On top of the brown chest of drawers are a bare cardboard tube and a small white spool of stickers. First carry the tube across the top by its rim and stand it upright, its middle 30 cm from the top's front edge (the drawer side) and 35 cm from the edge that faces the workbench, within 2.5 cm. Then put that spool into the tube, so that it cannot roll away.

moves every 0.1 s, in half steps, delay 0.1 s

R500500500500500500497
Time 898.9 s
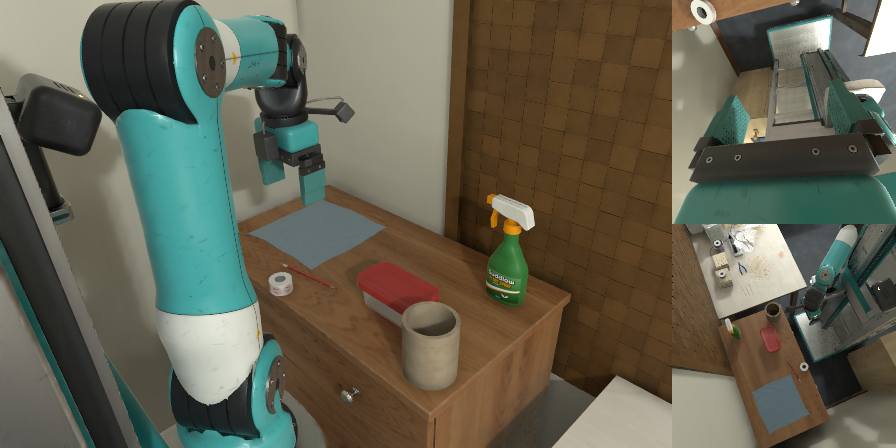C530 R478587433500600500565500424094e463521358

R513502494
R533504483500500500493
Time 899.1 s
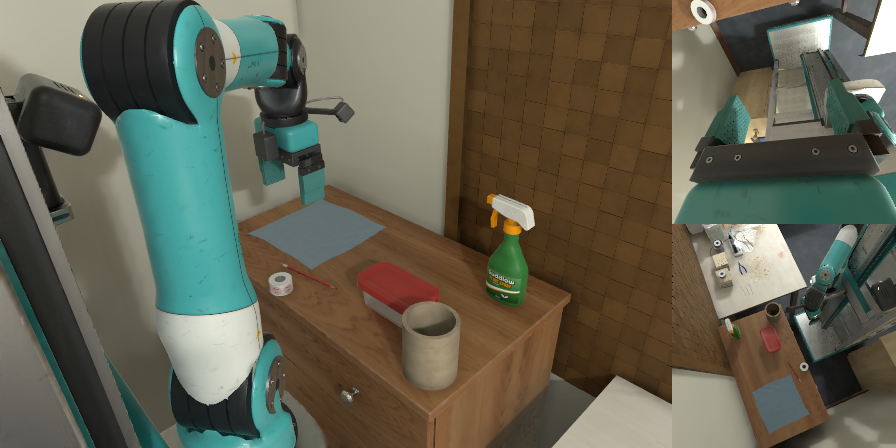C530 R479588433500600500565500424091e463521358

R558514477503500499500
R578528475505500497493
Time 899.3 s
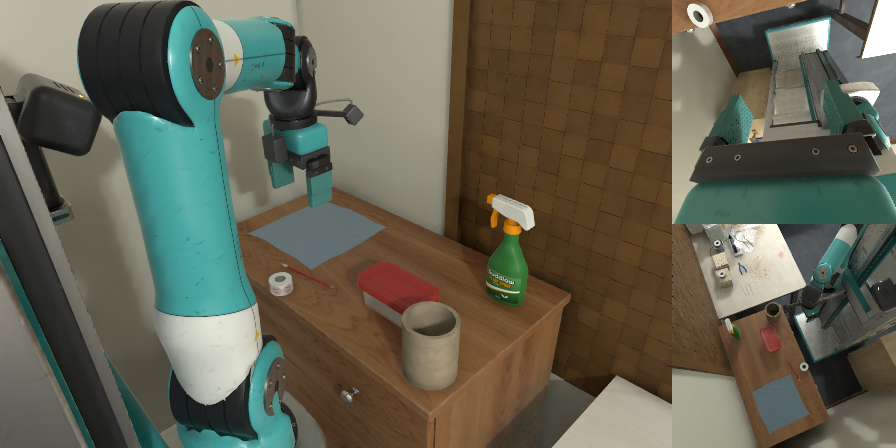C530 R485589430500600501565501424085e463521357

R587546478508502496500
R587560484508502494494
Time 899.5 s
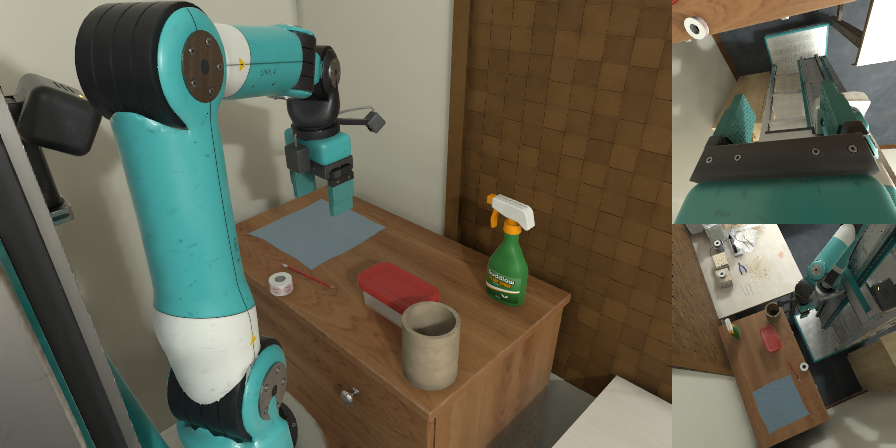C530 R495594427501600504564502424078e464521357

R585570486509500492500
R580574482509500490494
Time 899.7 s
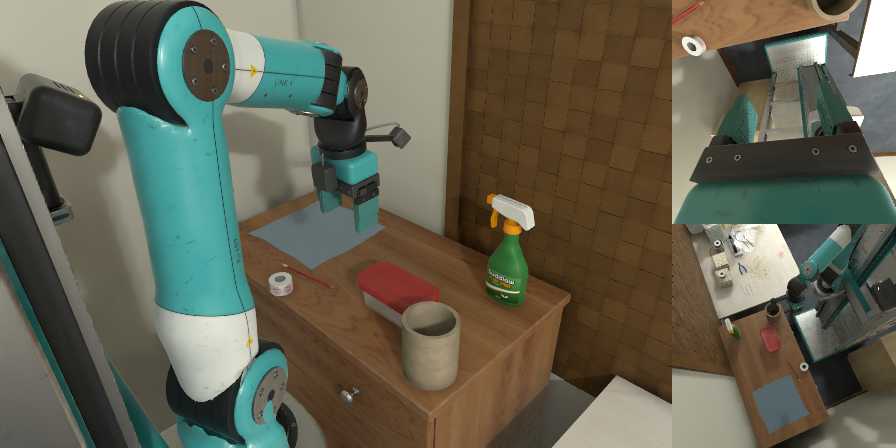C530 R504601426503600507564503424072e465521360

R578576475509500490500
R574576472508500490493
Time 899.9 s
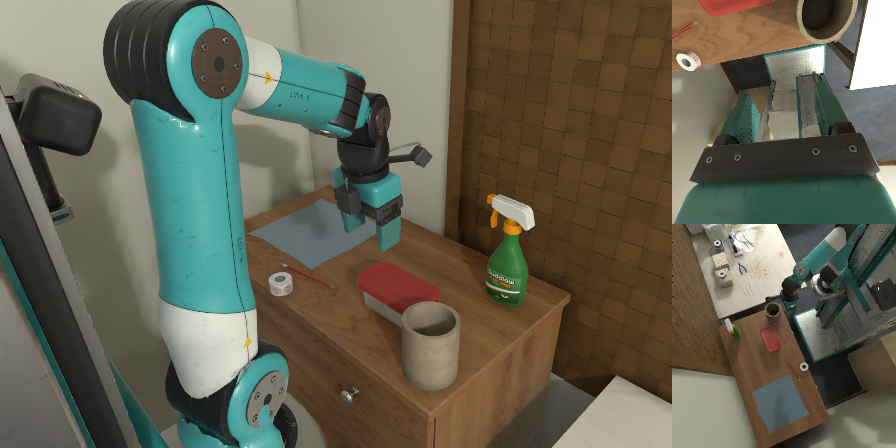C530 R512609423507599510564504424066e468521364

R571576469508500490500
R569580464506500487496
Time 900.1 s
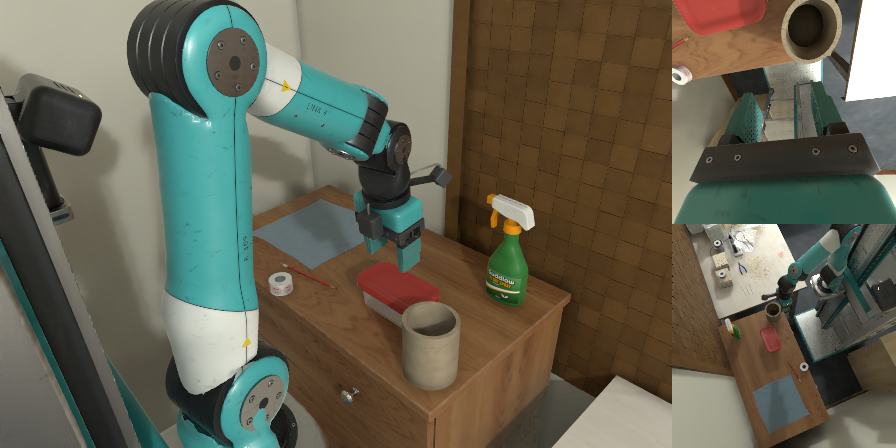C530 R520618420510599513565503424059e473522367

R561578461506500487500
R557578462506500489500
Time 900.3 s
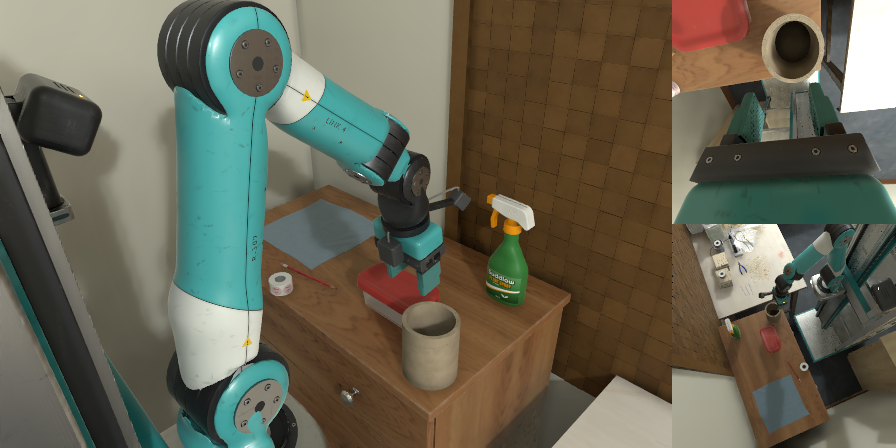C530 R527626415514598515565502424055e478523370

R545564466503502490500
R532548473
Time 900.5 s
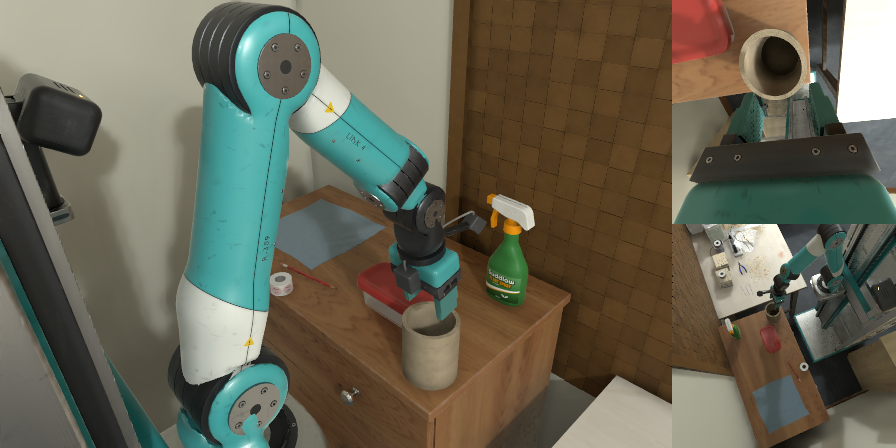C530 R532634411518597516564501423055e484525373

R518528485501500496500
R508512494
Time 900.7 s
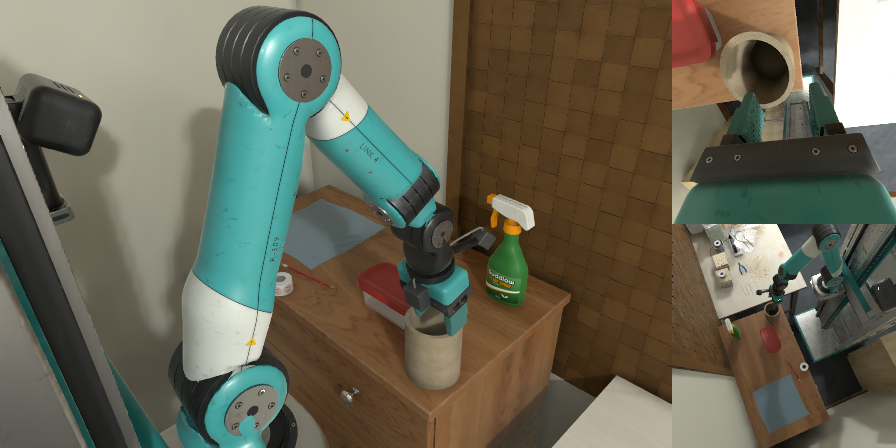C530 R535637410519597517564501423055e487526374

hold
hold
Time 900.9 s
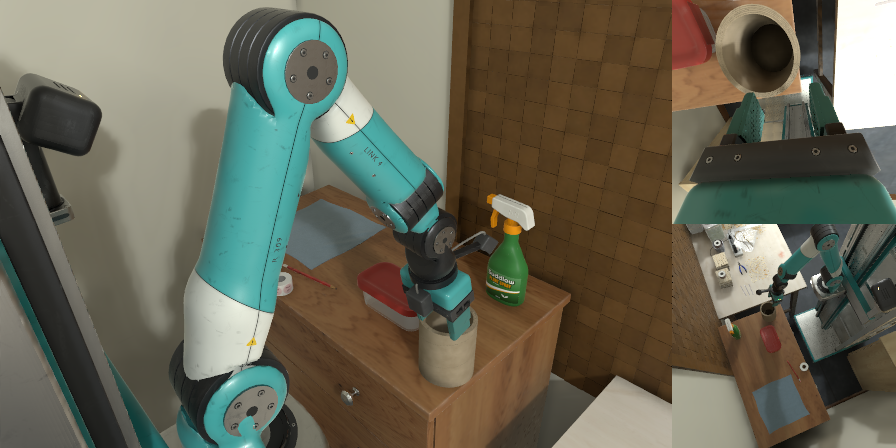C530 R535637409519597517564501423055e488526374

R502500501
R516500503
R530500506
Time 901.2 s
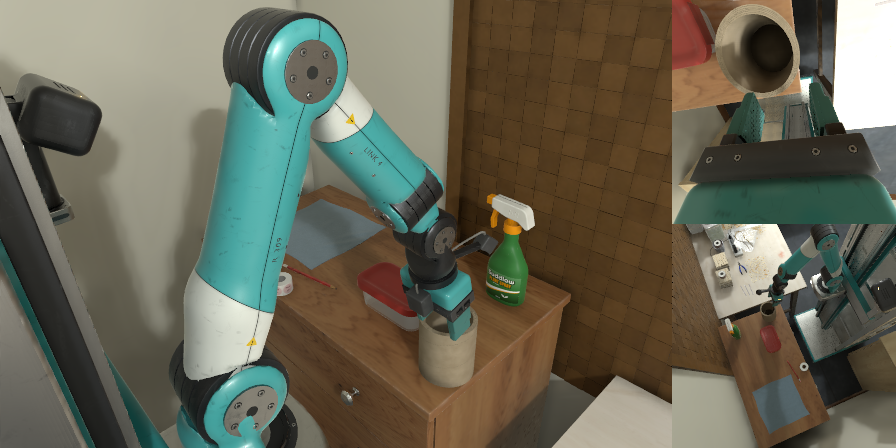C530 R535637409519597517564500423055e488526374

R536500506
R532500504
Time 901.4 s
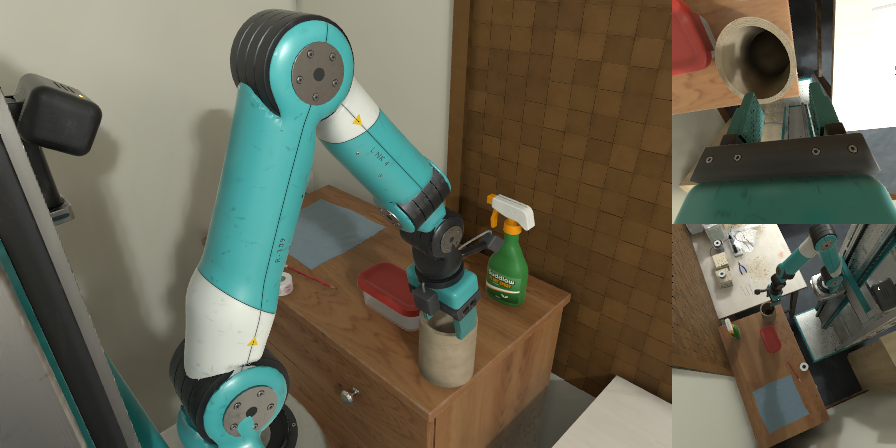C530 R539637410519597517564500424055e491527375

R518500502
hold
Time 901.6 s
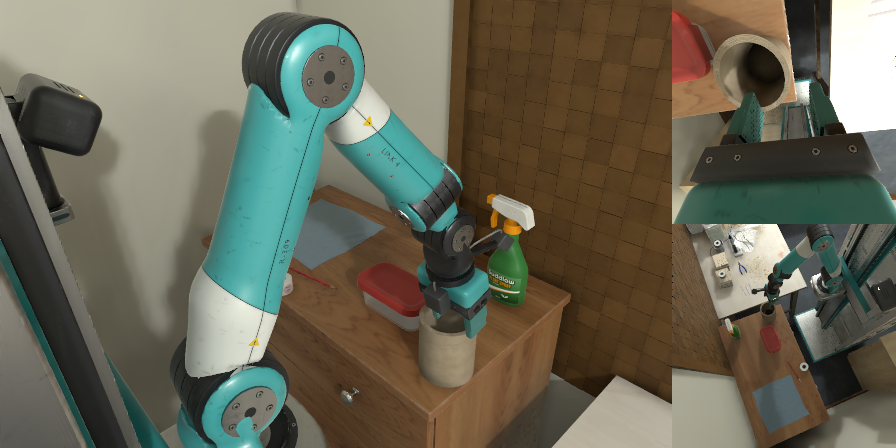C530 R542637410519597517564500423055e492528375

hold
R511518510500500500497
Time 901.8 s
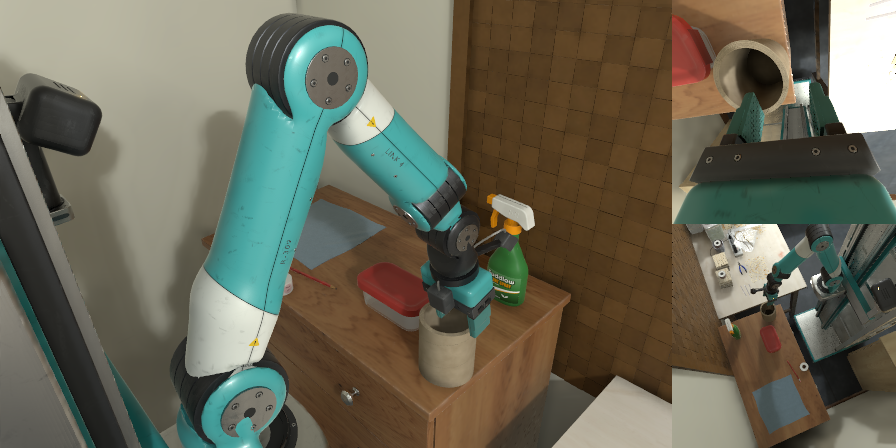C530 R542637410519597517564500423055e492528375

R521536519
R520548517500500500497
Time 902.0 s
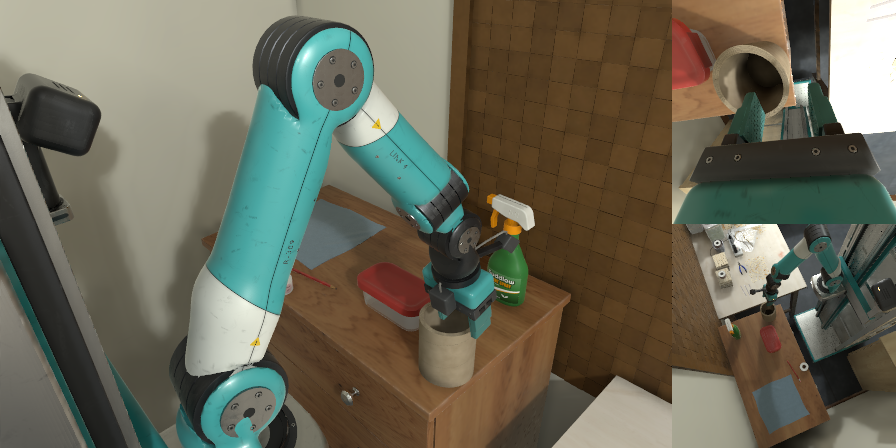C530 R545641412519597517564501423052e496530378

R510546509501500498496
R505544504
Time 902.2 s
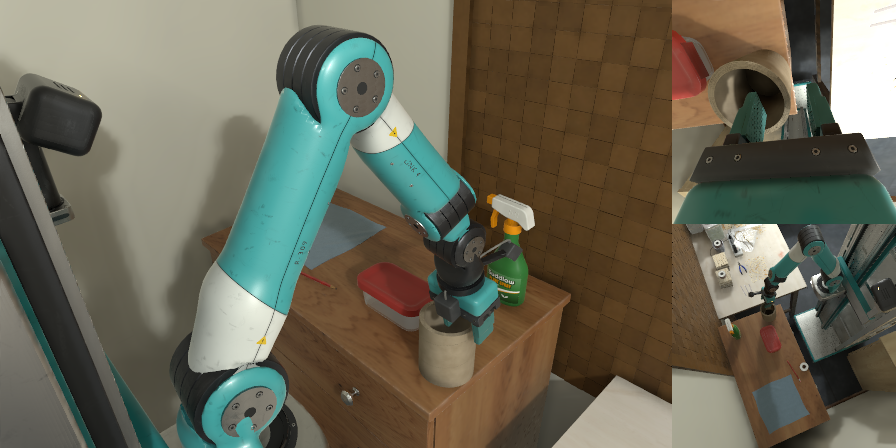C530 R546647413519597517564500423048e501533381

R502536501
R500520500
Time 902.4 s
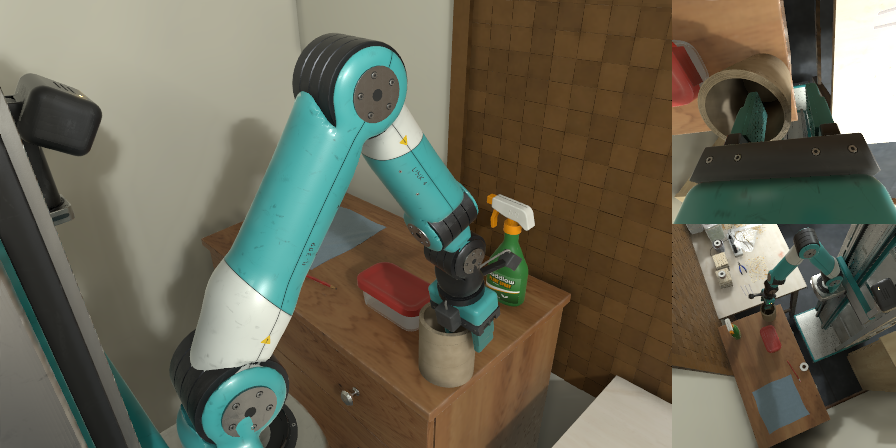C530 R546651413520597517564500423048e504535383

hold
hold
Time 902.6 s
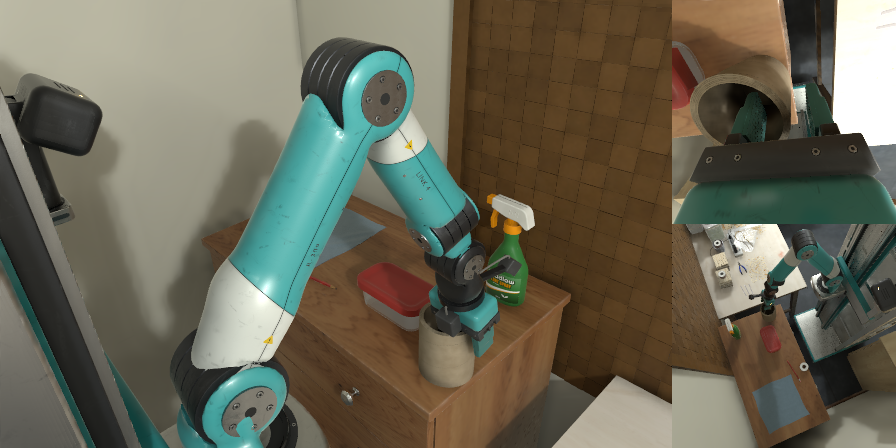C530 R546652414520597517564500423048e504536383

R500500500500500500460
R500500500500500500460
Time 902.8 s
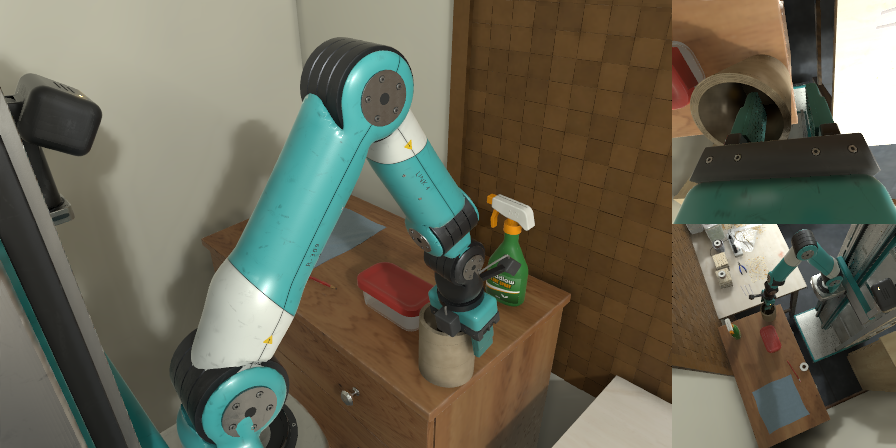C530 R546652414520597517564500423047e504536383

R500500500500500500460
R500500500500500500475
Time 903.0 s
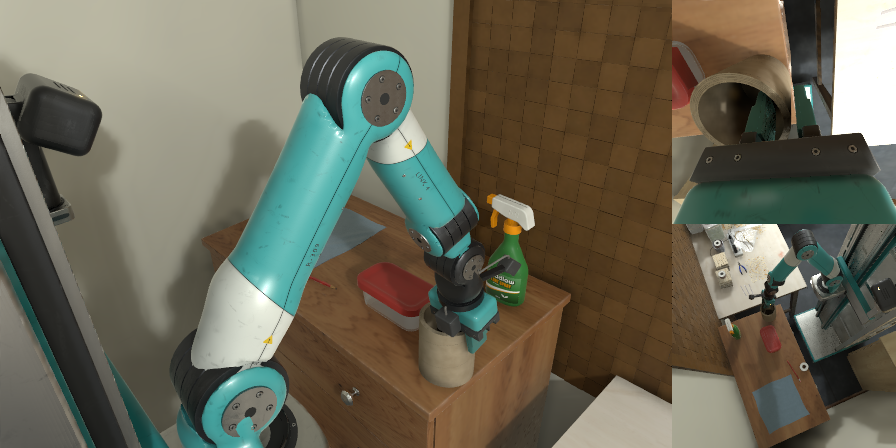C530 R546652414520597517564500423014e504536383

hold
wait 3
R500478500
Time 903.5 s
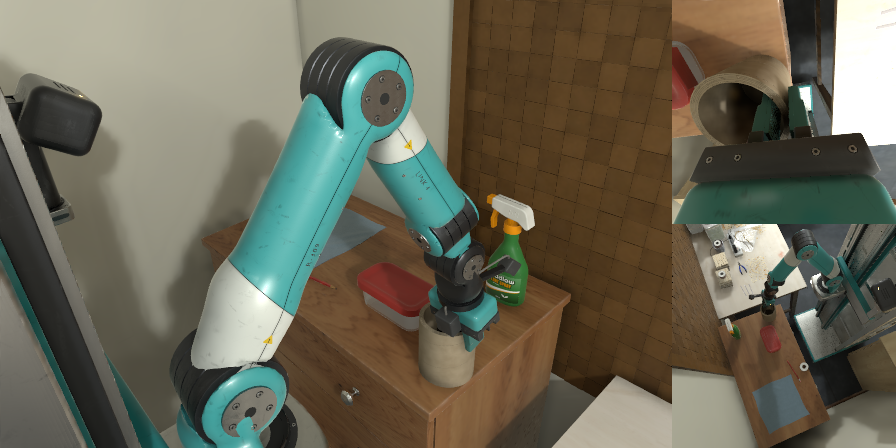C530 R546652414520597517564500423014e504536383

R499452502
R498424506
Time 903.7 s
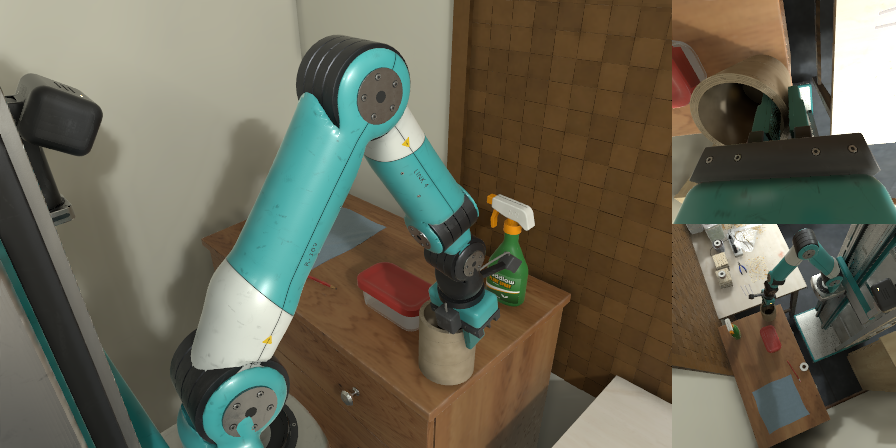C530 R546647414520597517564500424014e501533381

R499410516
R495414541
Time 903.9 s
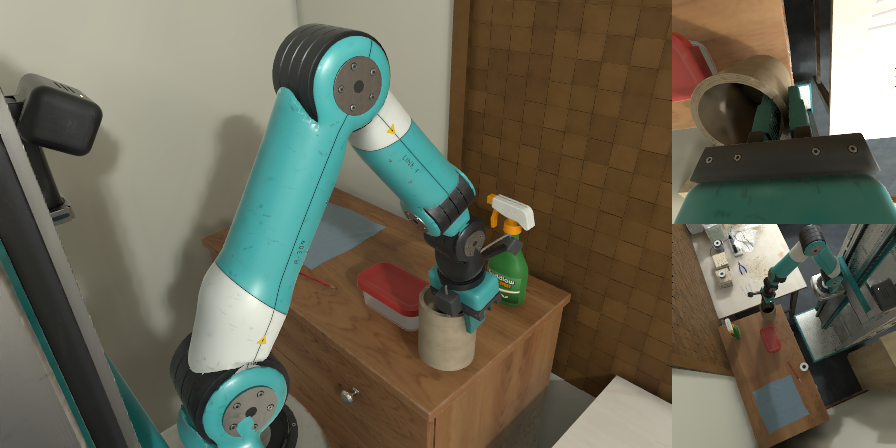C530 R546637415520597517564500424014e494529378

R492428569
R489456591
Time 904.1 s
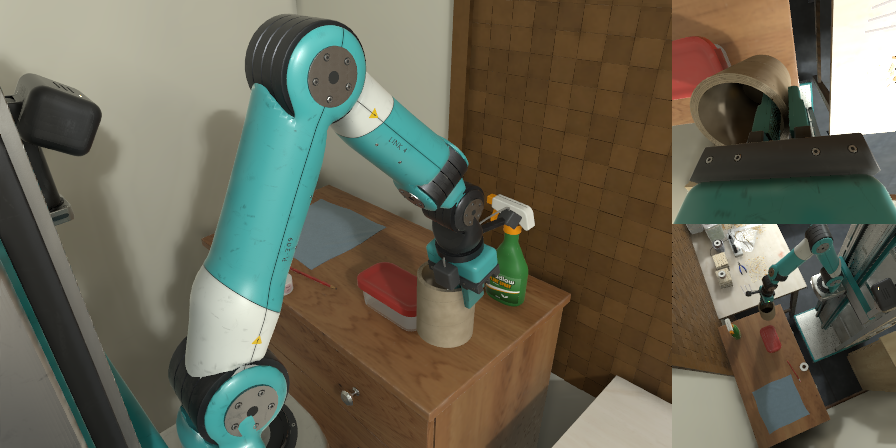C530 R545629422520597517564500423014e490528378

R487480599
R487496605
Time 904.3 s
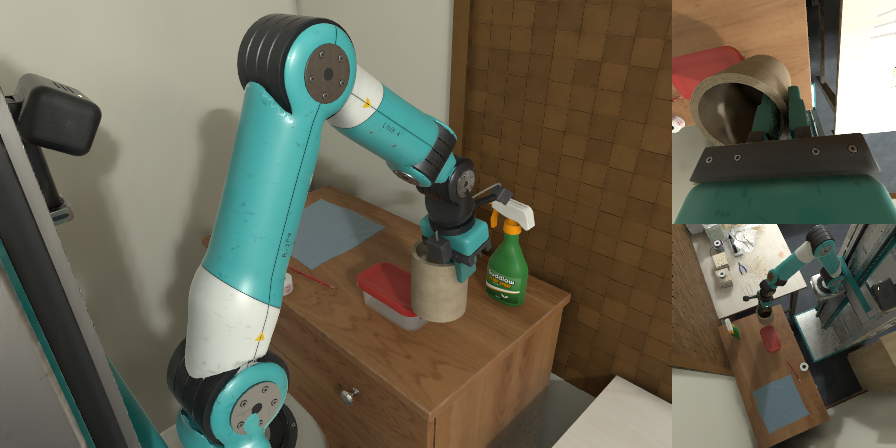C530 R544627433520597516564500423014e490529383

R487498605
R487500605
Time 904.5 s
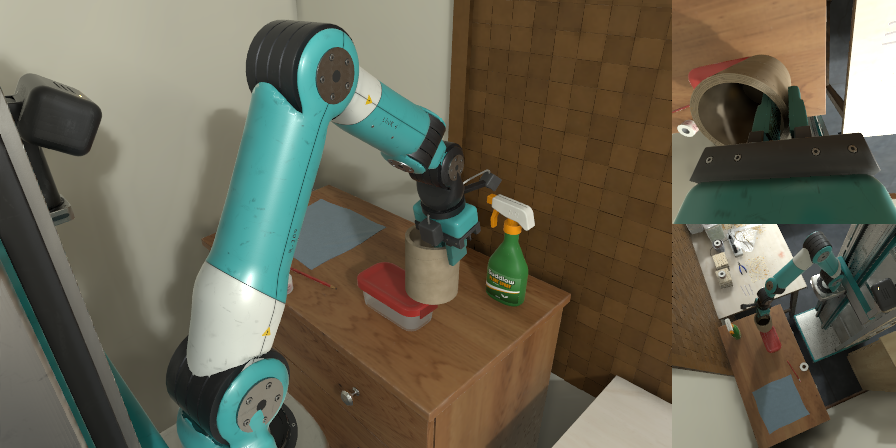C530 R543627445520597516564500423014e491532389

R485500604
R487500605
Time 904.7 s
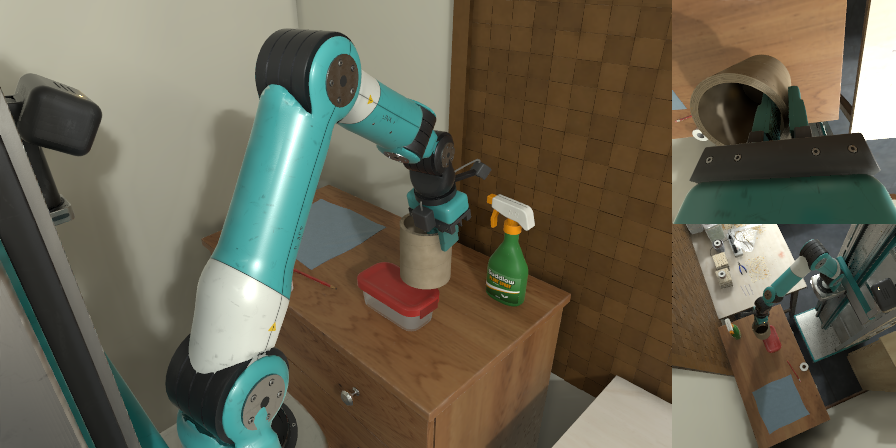C530 R541627456520597516564500423014e492536396

R486498607
R487498605
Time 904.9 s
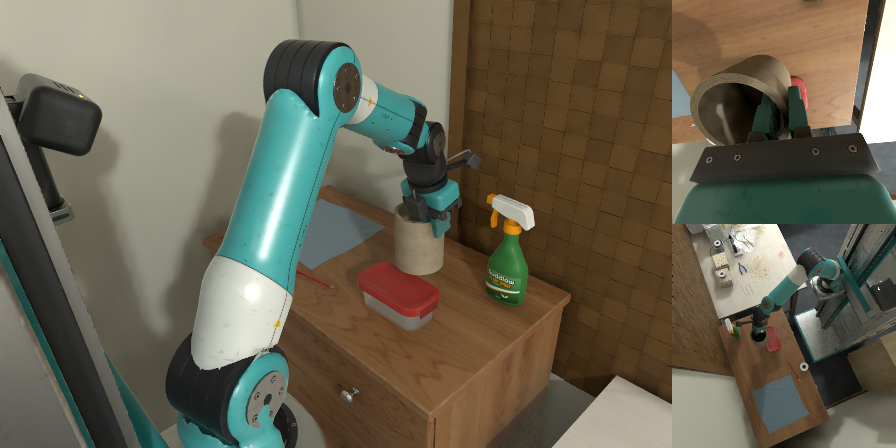C530 R540627468520597516564500423014e492540403

R487500603
R488502608
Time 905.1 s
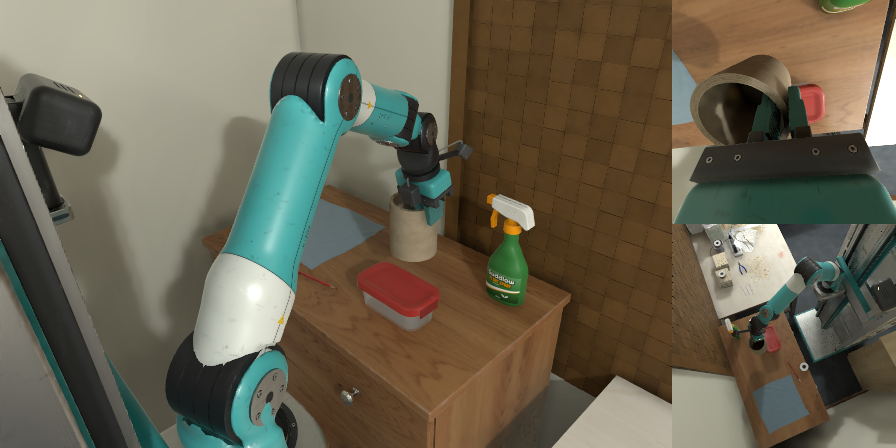C530 R539627480520597516564500423014e493546410

R487504603
R488522593
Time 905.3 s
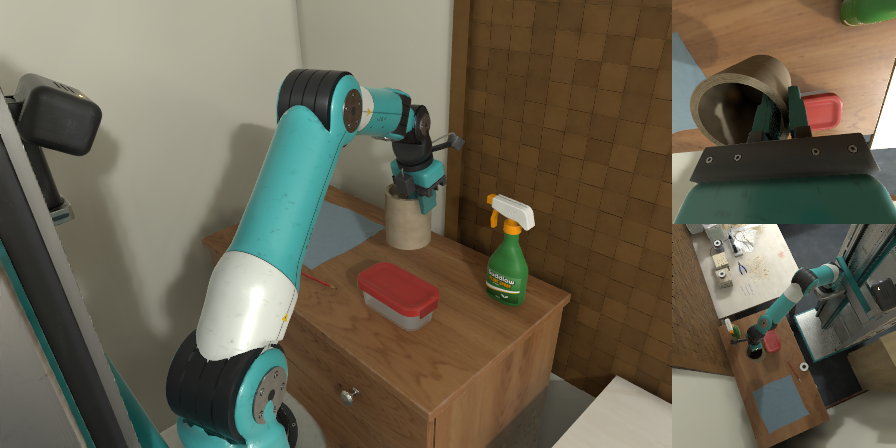C530 R537627491520597516564500423014e493553418

R491542579
R493562553
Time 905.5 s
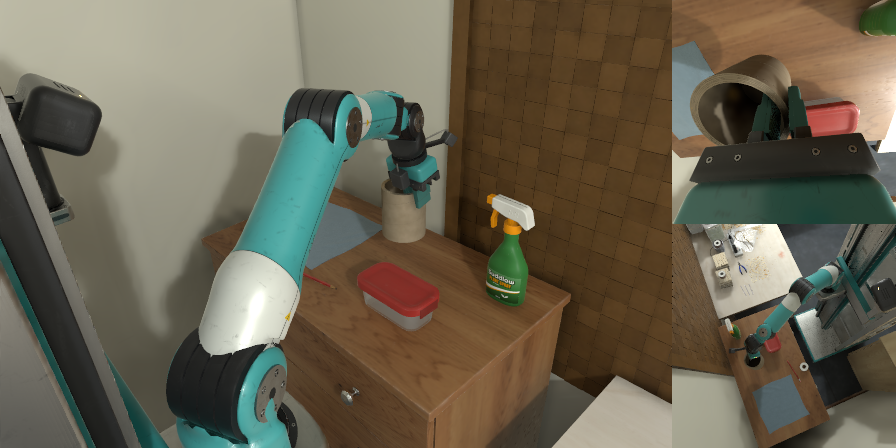C530 R536632500520597516564500423014e493562425

R495570528
R500562513
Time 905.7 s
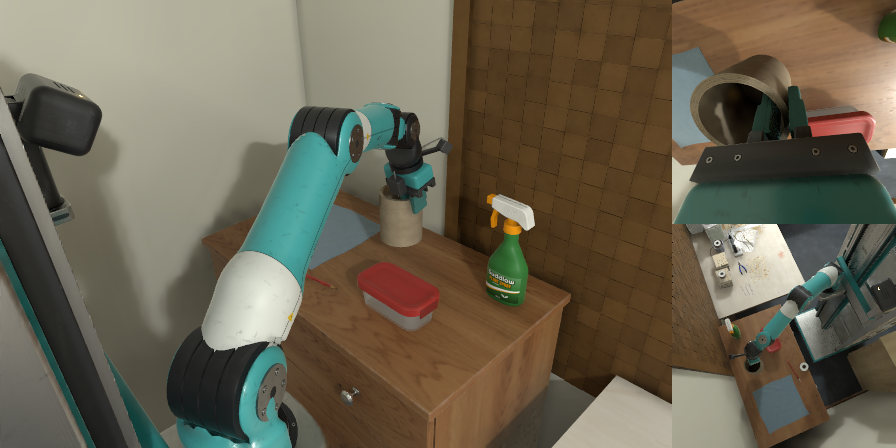C530 R536640503520597517564500423014e494568428

R501546504
R501524498500500500500
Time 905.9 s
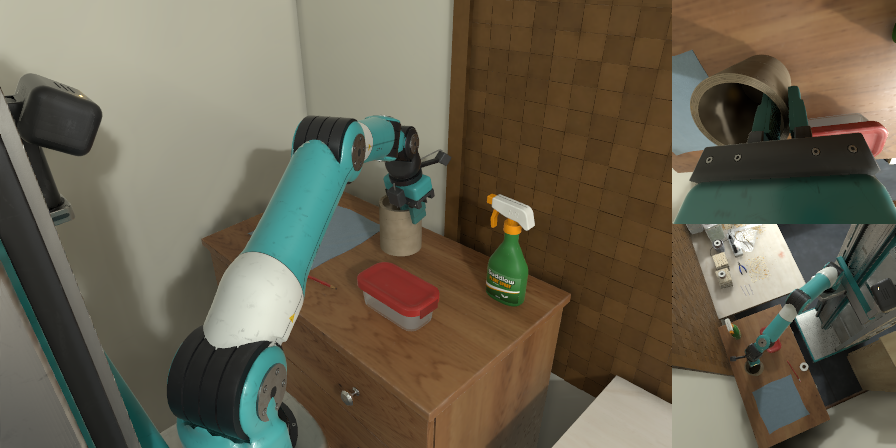C530 R536645504520597517564500423014e494571430

hold
hold
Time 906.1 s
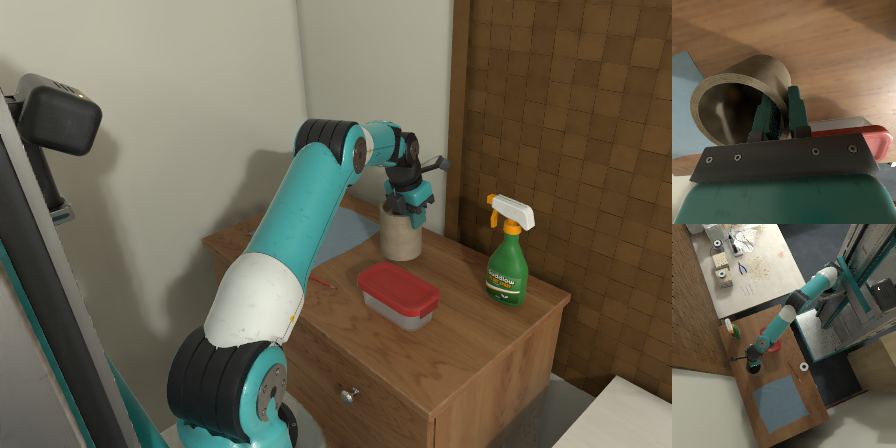C530 R536646504520597516564500423014e494571430

hold
R500510500
R500522500
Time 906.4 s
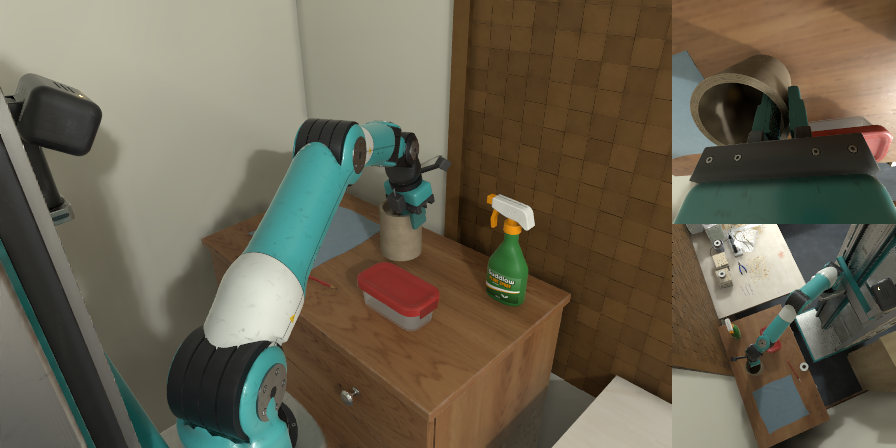C530 R536646504520597517564500423014e494571430

R500526500
R500520500
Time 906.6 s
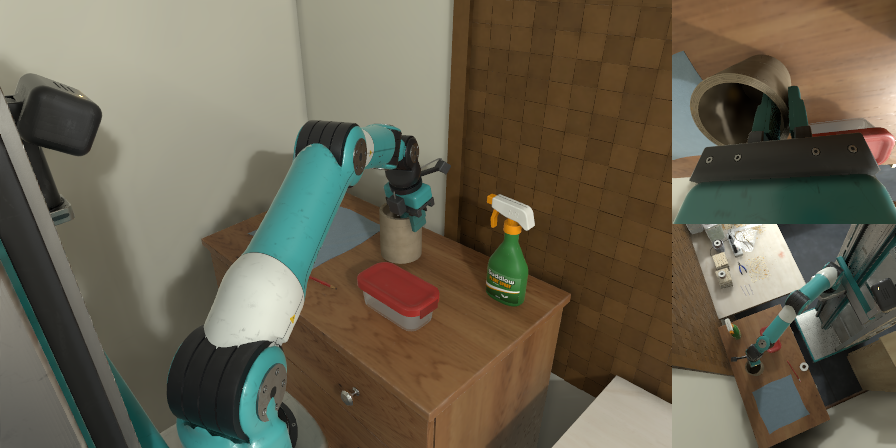C530 R536649504520597516564500423014e494573431

R500512500
R500504500500500500531
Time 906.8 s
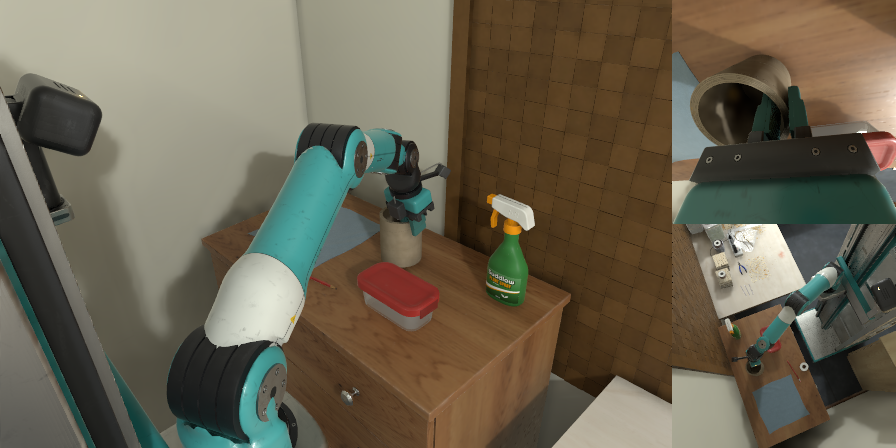C530 R536651504520597516564500423014e495573431

hold
hold
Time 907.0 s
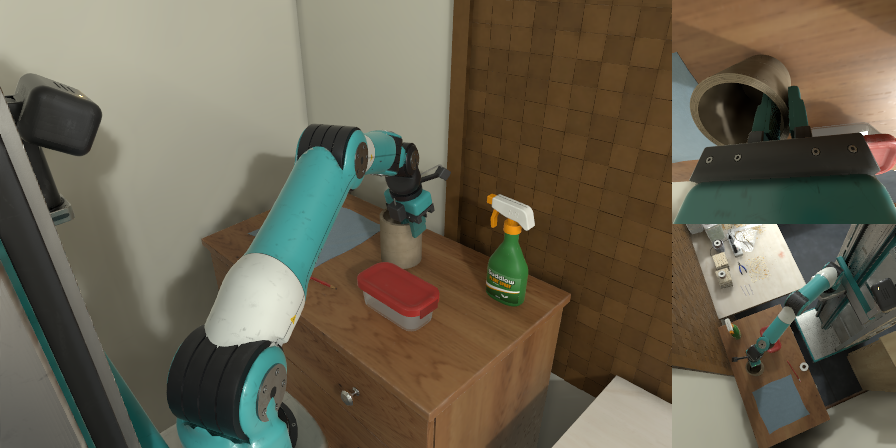C530 R536652504520597517564500423028e495574431

hold
hold
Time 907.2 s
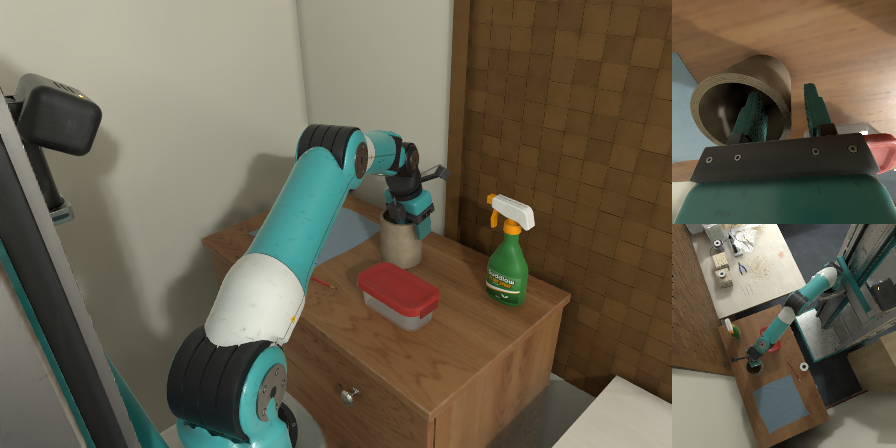C530 R536652504520597516564500423045e495574431

hold
R500478500
R496452499
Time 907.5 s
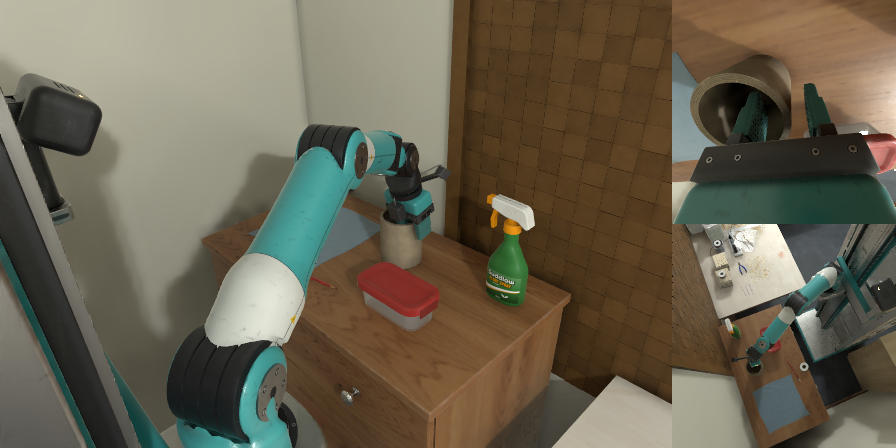C530 R536650504520597516564500423045e495573431

R484430497503496499503
R465430491505492497507
